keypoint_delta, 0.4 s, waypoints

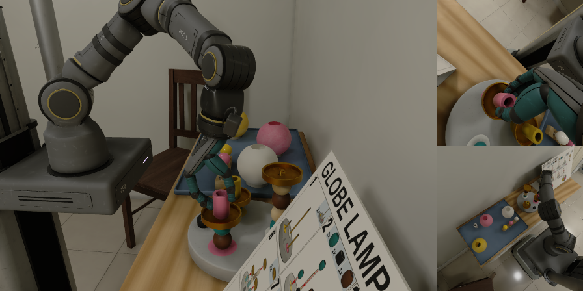R -6 285 464, 42 90 -9, -88 43 19, 25, tips 13 20 104, 17 57 105, 3 58 105. Base. Camera 410, -1 38 93, 100 3 0

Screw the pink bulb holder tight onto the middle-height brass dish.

R499500500506497500498502501t500499500i500501500m500501500 B500500500
